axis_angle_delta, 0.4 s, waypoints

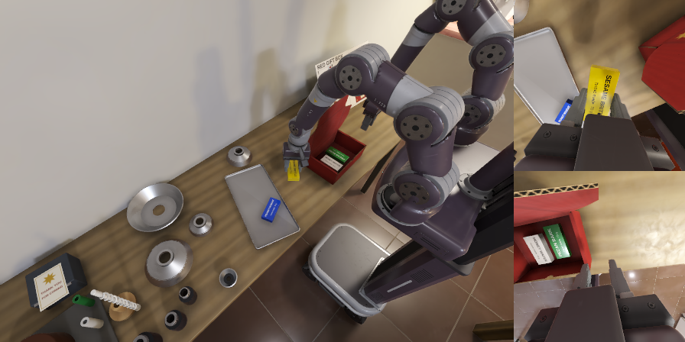R 333 -218 149, 0 0 -100, -1 -100 0, 36. L 426 173 111, 0 1 -100, -72 -69 -1, 44. Base. Camera 111 680 844, 44 -42 -79, -70 -71 -1

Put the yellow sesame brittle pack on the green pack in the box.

right position: 0.0 0.0 0.0; rotation: 0.43 -0.90 -0.04 0.1
left position: -7.1 -9.2 1.1; rotation: -0.01 0.01 1.00 29.5; gripper: 3.9
base: 0.0 0.0 0.0
